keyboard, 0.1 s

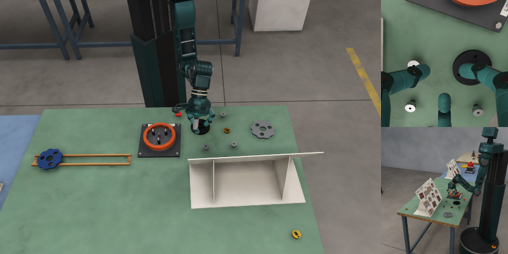R -2 963 803, -1 100 0, 23 0 97, 45, tips 0 -30 153, 27 15 153, -27 15 153. Base. Camera 1859, -3 77 64, 100 4 0

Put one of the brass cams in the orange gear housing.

> d29 f3 w10 q5
